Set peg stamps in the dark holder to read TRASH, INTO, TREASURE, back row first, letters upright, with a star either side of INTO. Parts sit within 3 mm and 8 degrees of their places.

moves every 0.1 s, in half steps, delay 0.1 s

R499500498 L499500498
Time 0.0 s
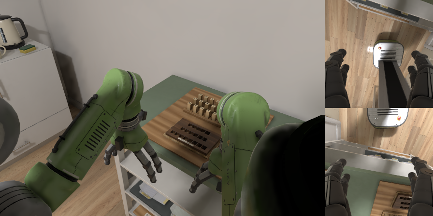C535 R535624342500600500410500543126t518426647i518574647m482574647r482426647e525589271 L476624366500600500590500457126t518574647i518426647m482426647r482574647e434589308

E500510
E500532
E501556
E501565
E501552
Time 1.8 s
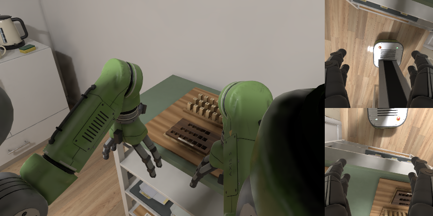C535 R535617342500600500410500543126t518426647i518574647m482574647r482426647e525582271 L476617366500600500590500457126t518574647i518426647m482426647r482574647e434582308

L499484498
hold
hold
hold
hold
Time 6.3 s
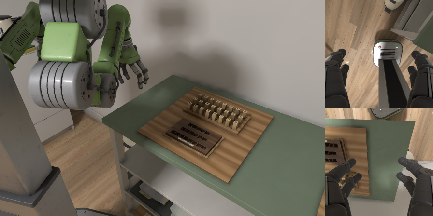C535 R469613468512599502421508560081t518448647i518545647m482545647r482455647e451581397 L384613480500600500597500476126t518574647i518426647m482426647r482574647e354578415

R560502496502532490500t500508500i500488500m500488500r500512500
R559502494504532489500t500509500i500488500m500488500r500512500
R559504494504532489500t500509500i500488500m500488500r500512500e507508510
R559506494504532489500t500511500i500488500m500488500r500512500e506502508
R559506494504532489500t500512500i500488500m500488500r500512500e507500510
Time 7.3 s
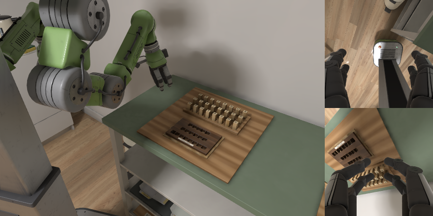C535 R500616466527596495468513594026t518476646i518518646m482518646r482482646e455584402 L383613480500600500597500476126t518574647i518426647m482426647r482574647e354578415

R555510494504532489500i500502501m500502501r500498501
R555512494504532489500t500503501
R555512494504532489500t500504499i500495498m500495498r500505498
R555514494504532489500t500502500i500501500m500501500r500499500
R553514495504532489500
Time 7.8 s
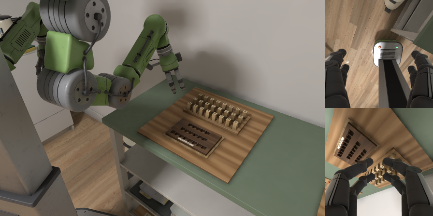C535 R514620465533594489498513599016t518482646i518515646m482515646r482485646e459588408 L383613480500600500597500476126t518574647i518426647m482426647r482574647e354578415

R551516496504532489500
R552518493504532489500
R550520494504532489500
R550520494504532489500
R548522495504530489500
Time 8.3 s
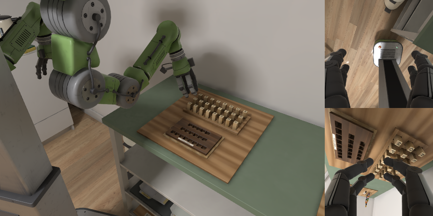C535 R530625463537591481530508595019t518482646i518518646m482518646r482482646e466592414 L384613480500600500597500476126t518574647i518426647m482426647r482574647e354578415

R548524495504530489500
R547526496504532489500
R545528496505532491500
R542530495505530491500
R534524497503524492500
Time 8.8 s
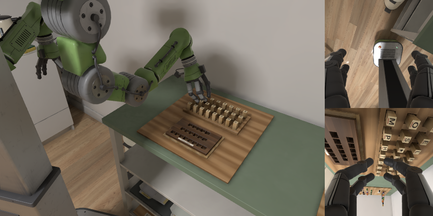C535 R542633462537589473556502583019t518482646i518518646m482518646r482482646e472594420 L384613481500600500597500476126t518574647i518426647m482426647r482574647e354578415

R523518498501518493500
R510508498502510495500
hold
hold
hold
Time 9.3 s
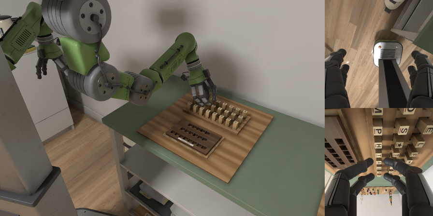C535 R545635462538587470563500578019t518482646i518518646m482518646r482482646e474594421 L384613480500600500597500476126t518574647i518426647m482426647r482574647e354578415

R499498498
hold
R499498498
R497496499
hold
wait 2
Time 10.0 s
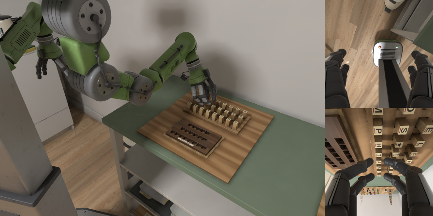C535 R545635462538587470562499578019t518482646i518518646m482518646r482482646e474594421 L384613480500600500597500476126t518574647i518426647m482426647r482574647e354578415

R490520502
R486538507500502500500
R487540506
R495530503
R497524499
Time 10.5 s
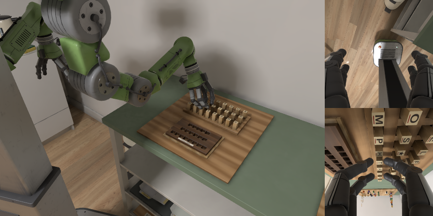C535 R543641463538587469563500578019t518482646i518518646m482518646r482482646e473596421 L384613480500600500597500476126t518574647i518426647m482426647r482574647e354578415

R499520498
R497510499
hold
hold
R499498498
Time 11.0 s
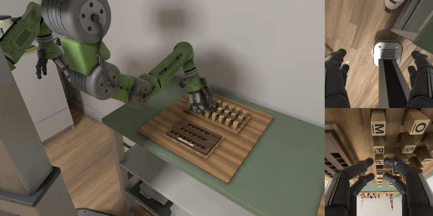C535 R543645463538587470563500578019t518482646i518518646m482518646r482482646e473597421 L384613480500600500597500476126t518574647i518426647m482426647r482574647e354578415

Rt500503500i500498500m500498500r500502500
R498500501t500505500i500496500m500496500r500504500
Ri500495500m500495500r500505500
R498500501t500505500i500495500m500495500r500505500
R498500501t500499500i500501500m500495500r500505500
Rm500495500r500505500
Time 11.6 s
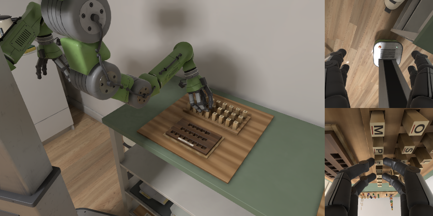C535 R543645464538587470563500578013t518486647i518515647m482512646r482488646e473597422 L384613480500600500597500476126t518574647i518426647m482426647r482574647e354578415

Rm500495500r500505500
Rm500495500r500505500
Rm500495500r500505500
Rt500505499i500494498m500496498r500504498
Rt500508498i500490497m500492496r500508496
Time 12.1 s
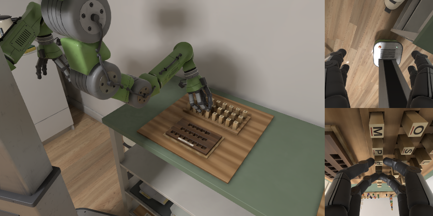C535 R543646464538587470563500578016t518485647i518516647m482507647r482493647e473597422 L384613480500600500597500476126t518574647i518426647m482426647r482574647e354578415

Ri500490497
hold
hold
R499496498
R499486498
R499470498
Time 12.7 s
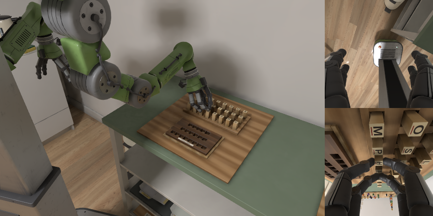C535 R543645464538588470563500578012t518487647i518514646m482506646r482494646e473597422 L384613480500600500597500476126t518574647i518426647m482426647r482574647e354578415

R499450498
R499436494e505476506
R504442476
R509460454
R514480422498500501500
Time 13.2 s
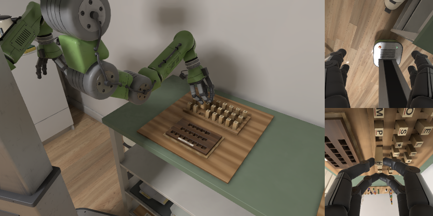C535 R544633461538588470563499578012t518487647i518514646m482506646r482494646e473593421 L384613481500600500597500476126t518574647i518426647m482426647r482574647e354577415

R517488401
R511496388
R501498391
R487506413
R482514438
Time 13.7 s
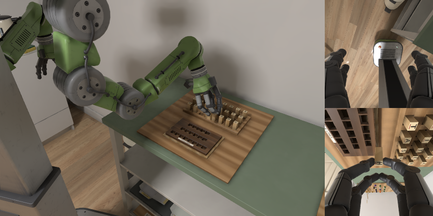C535 R546631436538588470563499578012t518487647i518514646m482506646r482494646e468597408 L384613480500600500597500476126t518574647i518426647m482426647r482574647e354578415

R486530467
R494540487
R501540497
R502532499
R501516497
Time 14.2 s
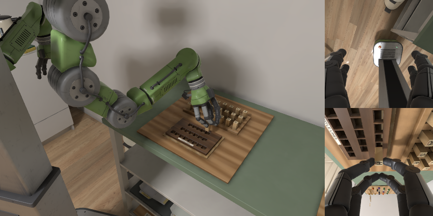C535 R545639430537587469563500578012t518487647i518514646m482506646r482494646e463601402 L384613481500600500597500476126t518574647i518426647m482426647r482574647e354578415

hold
hold
hold
R499502498
R499506498
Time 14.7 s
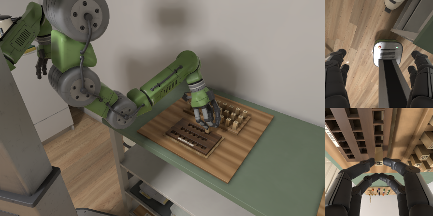C535 R545641430538587469563500578012t518487647i518514646m482506646r482494646e463601402 L384613480500600500597500476126t518574647i518426647m482426647r482574647e354578415

R498512496
R498514496
R499518498
R499518498
hold
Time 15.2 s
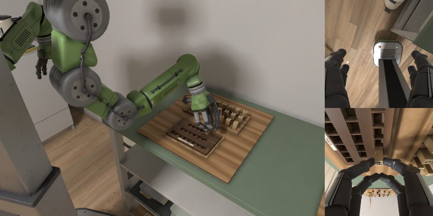C535 R545645430538587469563500578012t518487647i518514646m482506646r482494646e462602401 L384613480500600500597500476126t518574647i518426647m482426647r482574647e354578415

R499504498
hold
hold
R498498496t500505498i500493498m500494498r500506498
Rt500502499i500498499m500498499r500502499
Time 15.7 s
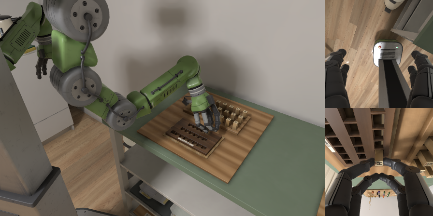C535 R545646430538587469563500578012t518487647i518515646m482506646r482494646e462603401 L384613480500600500597500476126t518574647i518426647m482426647r482574647e354578415

Rt500499500i500501500m500501500r500499500
Rt500498500i500501500m500501500r500499500
R496500497t500498500i500502500m500502500r500498500
R496496497t500497500i500502500m500502500r500498500
R499478498t500495500i500505500m500507500r500493500
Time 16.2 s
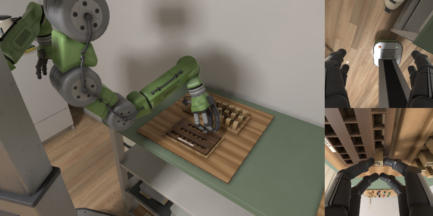C535 R545646430538587469563500578017t518484647i518517647m482508646r482492646e462603401 L384613480500600500597500476126t518574647i518426647m482426647r482574647e354578415

R504460503t500498500i500504500m500509500r500491500
R510460513i500501500m500508500r500492500
R521472525i500498500
R537482540
R547490553
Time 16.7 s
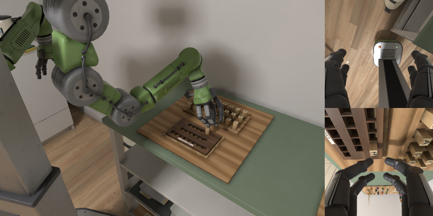C535 R548639433538587469563500578021t518482647i518519647m482517646r482483646e465601404 L383613480500600500597500476126t518574647i518426647m482426647r482574647e354578415

R553494559
R552500557
R542506546
R529514533
R512522516
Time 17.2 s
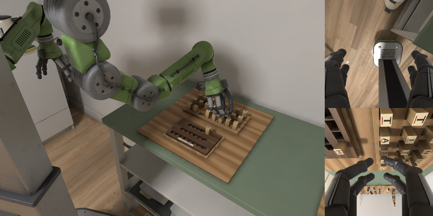C535 R561639447537587469563501577020t518482647i518518647m482518646r482482646e479596416 L384613481500600500597500476126t518574647i518426647m482426647r482574647e354578415

R502524504
R497524499
R498518496
R499510498
hold
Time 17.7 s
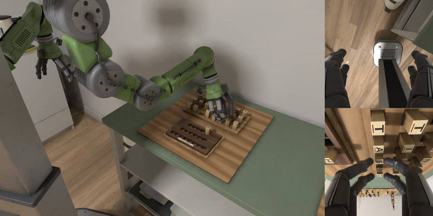C535 R562645448538587469563500578020t518482647i518518647m482518646r482482646e480596417 L384613480500600500597500476126t518574647i518426647m482426647r482574647e354578415

R497500499
hold
hold
hold
Rt500506500i500495500m500495500r500505500
R498500501
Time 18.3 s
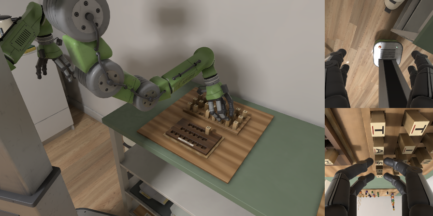C535 R562645448538587469563500578018t518483647i518517647m482517647r482483647e480596417 L384613480500600500597500476126t518574647i518426647m482426647r482574647e354578415

Rt500506500i500495500m500495500r500505500
Rt500501500i500499500m500495500r500505500
Rt500500499m500495500r500505500
Rm500495500r500505500
Rm500495500r500505500
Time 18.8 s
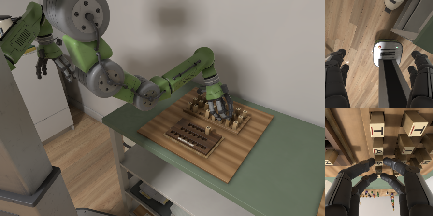C535 R562645449538587469563500578014t518486647i518516647m482509647r482491647e480596417 L384613480500600500597500476126t518574647i518426647m482426647r482574647e354578415

Rm500495500r500505500
Rt500504499i500493498m500496498r500504498
Rt500507498i500489496m500493496r500507496
hold
Rt500507498m500493497r500507497
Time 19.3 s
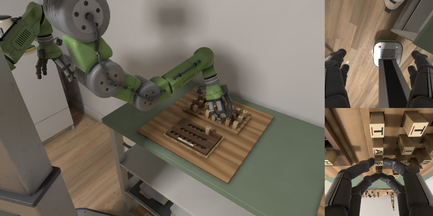C535 R562646449538587469563500578012t518486647i518514647m482506646r482494646e480596417 L384613480500600500597500476126t518574647i518426647m482426647r482574647e354578415

hold
R499496498
R499486498
R497470499
R497450499
